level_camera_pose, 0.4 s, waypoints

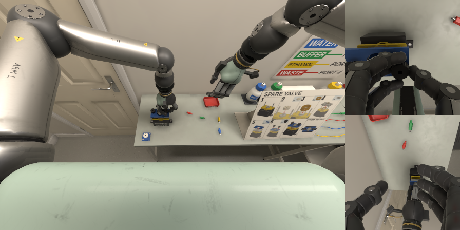R 174 366 346, -24 95 20, -3 19 -98, 44, tips 0 -32 145, 23 30 146, 0 30 146, -23 30 146. L -31 544 340, 0 100 -1, 100 0 -10, 20, tips 0 16 143, 23 -4 141, 0 -22 147, -23 -4 141. Base. Head 0 60. Camera 680, 0 87 50, 100 0 0
R544592336476595520497519402044t500500500i500500500m500500500r500500500 L492636335500600499600500490020t500500500i500500500m500500500r500500500 B500500500 E500500

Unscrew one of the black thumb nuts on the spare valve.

R543592336476595520497519402045 L491636335500600500571500570005t500490496i500494503m500514496r500494503 E499499
